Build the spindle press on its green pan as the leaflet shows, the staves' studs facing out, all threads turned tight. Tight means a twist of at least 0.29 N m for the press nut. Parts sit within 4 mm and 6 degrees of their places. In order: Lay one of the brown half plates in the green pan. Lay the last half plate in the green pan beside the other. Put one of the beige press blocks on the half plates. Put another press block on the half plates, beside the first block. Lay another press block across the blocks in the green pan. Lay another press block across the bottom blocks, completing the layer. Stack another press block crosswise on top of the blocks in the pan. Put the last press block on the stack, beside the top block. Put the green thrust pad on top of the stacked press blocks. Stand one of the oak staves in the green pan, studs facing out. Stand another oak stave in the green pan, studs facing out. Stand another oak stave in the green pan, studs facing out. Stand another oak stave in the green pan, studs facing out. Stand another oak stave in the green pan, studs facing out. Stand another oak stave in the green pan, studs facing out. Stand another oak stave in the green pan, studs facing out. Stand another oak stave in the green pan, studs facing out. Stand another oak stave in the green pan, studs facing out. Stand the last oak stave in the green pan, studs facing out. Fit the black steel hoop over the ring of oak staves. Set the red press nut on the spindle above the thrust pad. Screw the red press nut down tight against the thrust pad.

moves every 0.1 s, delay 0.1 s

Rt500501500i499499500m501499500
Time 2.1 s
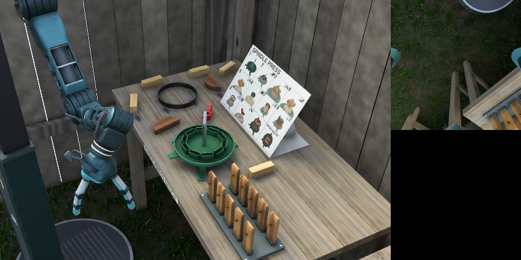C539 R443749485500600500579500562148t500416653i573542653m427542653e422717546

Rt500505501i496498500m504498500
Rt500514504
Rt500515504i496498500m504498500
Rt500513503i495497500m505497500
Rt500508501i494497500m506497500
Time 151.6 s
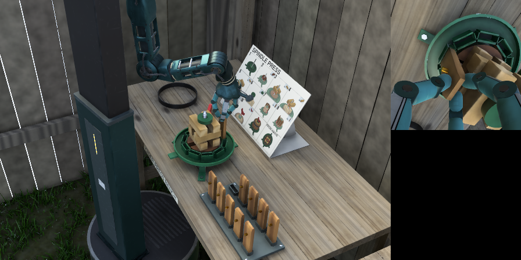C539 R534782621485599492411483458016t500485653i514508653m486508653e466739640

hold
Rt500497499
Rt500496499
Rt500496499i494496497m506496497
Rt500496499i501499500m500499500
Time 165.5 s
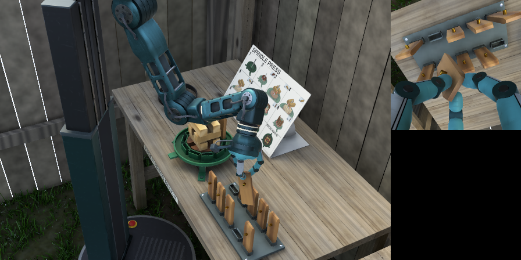C539 R545759525506600506533493594016t500485654i515509654m485509654e496730564

R500486564500459505500
R499496566501461506500
R499505566501462507500
R498512566501464508500
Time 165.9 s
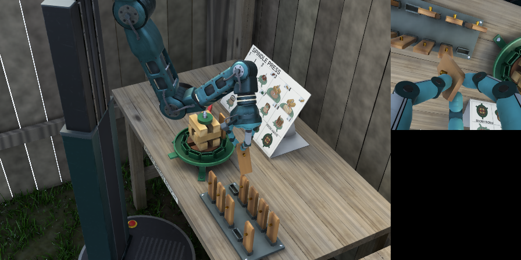C539 R545755552495600505475494597016t500485654i515509654m485509654e491734575

R497517565501465508500
R495520564501466507500
R493523564500466506500
R492523563500466505500
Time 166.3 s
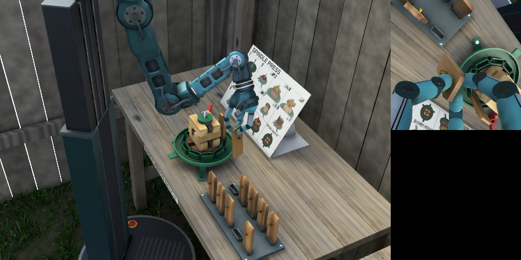C539 R542762580483598498431490571016t500485654i515509654m485509654e484736584

R491522560501467504500
R491521555501470503500
R492517544501476502500
R494513532501483501500
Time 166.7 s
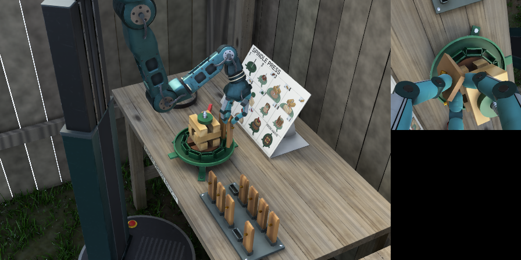C539 R538770604481597488407486533016t500485654i515509654m485509654e479737589

R497507518501491500500
hold
hold
hold
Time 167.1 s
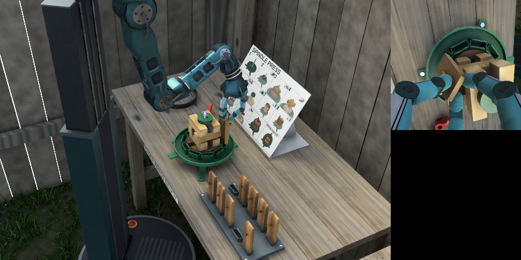C539 R537773610482597486403485521016t500485654i515509654m485509654e477737591

R498502501500500501500
R496503502499500502500
R496503502
R498503501
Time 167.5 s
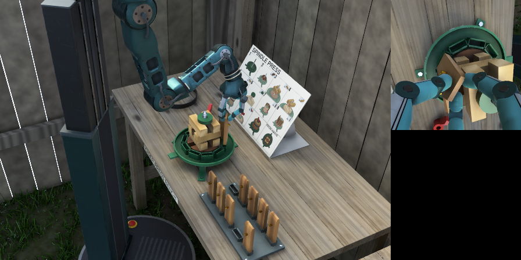C539 R536774610480597485404484521016t500485654i515509654m485509654e477737591

R499504500
R499505500
R500506500
R500507500
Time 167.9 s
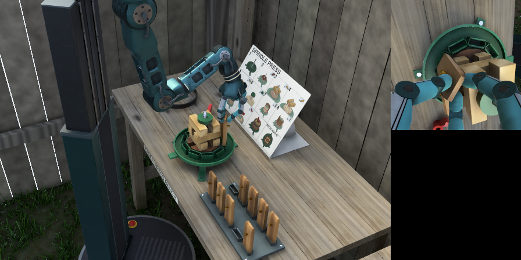C539 R536776611480597485404484522016t500485654i515509654m485509654e476737590

R500506500
R500504500
R500502500
hold
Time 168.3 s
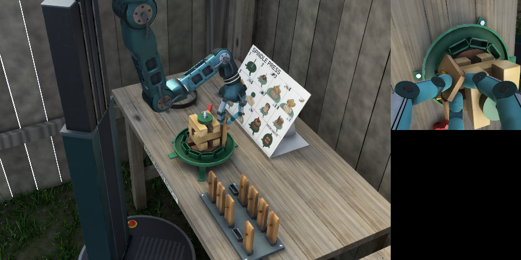C539 R536778611480597485404484522016t500485654i515509654m485509654e476738590

hold
hold
Rt500496499
hold
Rt500496499i494496497m506496497
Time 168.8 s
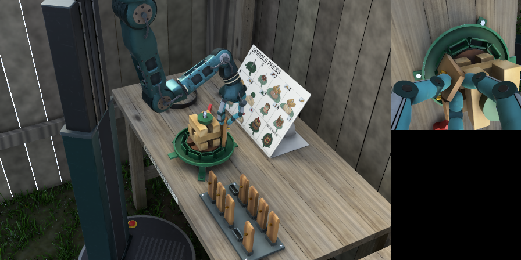C539 R536778611480597485404484522015t500482654i513507653m487508653e476738590

Rt500496499i500499500m500499500
Rt500496499i505500502m496500502
Rt500495498i499499499m502499499
Rt500496500
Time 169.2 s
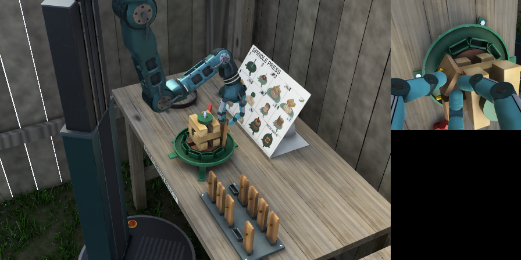C539 R536778611480597485404484522016t500476653i511506652m489507652e476738590

Rt500499500
Rt500502501
hold
hold
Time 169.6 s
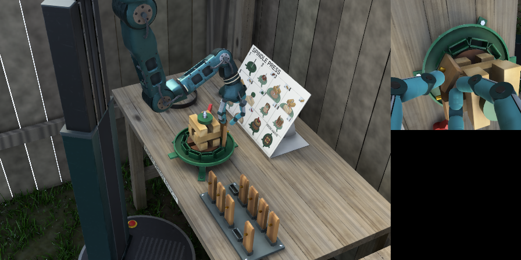C539 R536778611480597485404484522013t500475653i508505651m492505651e476738590

Rt500501500
R500499500t500503500i510506502m490506502
R500494499503505499500t500499500i514508502m486508502
R501489495506512497500
R503491477509526495500
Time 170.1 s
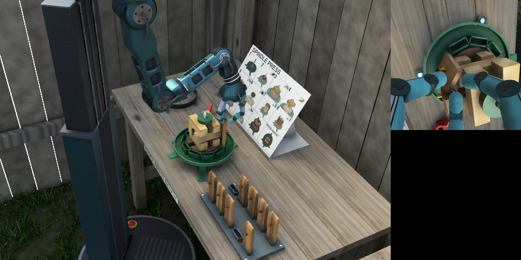C539 R536776610481598489405484526026t500477653i518510652m483510652e476738590

R506497457510540493500
R507502441508546493500
R507503434505546493500
R507505432502545494500
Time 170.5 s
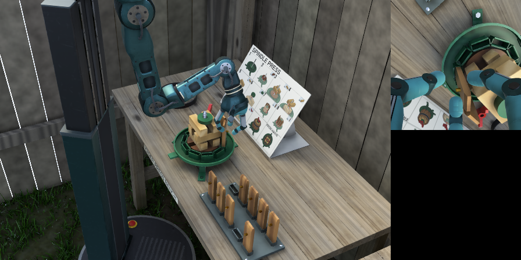C539 R539775592491599511432486572034t500475653i522513653m478513653e472738585

R508506432500544494500
R508507432500543494500
R508507432500542495500
R507507432499541495500
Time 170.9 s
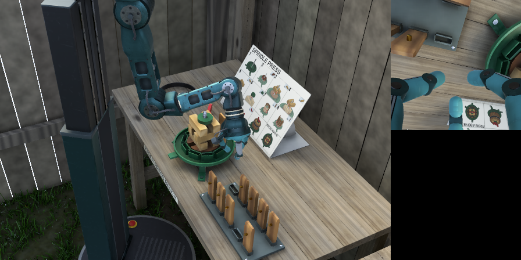C539 R542778563508599514489487598034t500475653i522513653m478513653e472738581

R507507431499540495500
R506507431499538495500
R506507432499537496500
R506507433499536498500
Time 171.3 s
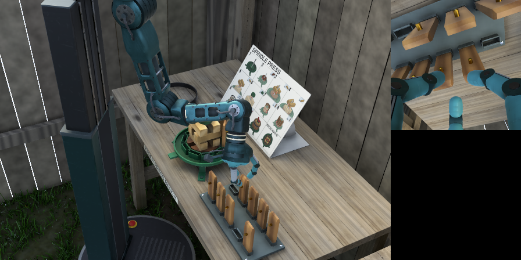C539 R545781533522597506543485589034t500475653i522513653m478513653e481737574

R507506434499535499500
R506505438500531499500
R505505446500526500500
R504503459501519500500
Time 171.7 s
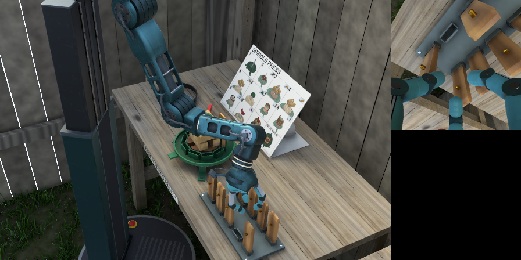C539 R548784506524597495580483558034t500475653i522513653m478513653e494730560

R503502473500513500500
R501501486500507500500
hold
hold
